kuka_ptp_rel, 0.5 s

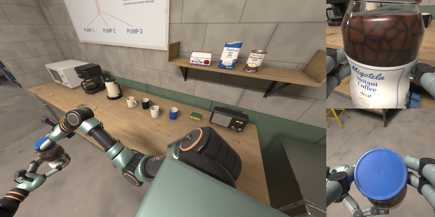R joints 36 -5 92 28 -80 65, 706 -83 278, 65 54 -54, 59 -80 -8, 57, tips 0 -38 145, 12 35 147, -12 37 146. L joints 44 -9 37 82 -57 -14, 718 -69 162, 42 -90 -11, -91 -41 -12, 65, tips 0 41 145, 12 -41 146, -12 -41 146. Torso joints 803. Camera 99 -77 699, 38 -70 -60, -88 -48 0

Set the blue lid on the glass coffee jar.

R: PTP_REL {A1 0.19, A2 -3.17, A3 -0.21, A4 -8.41, A5 -1.95, A6 -2.84}
R: GRIP(41.6)
L: GRIP(49.6)
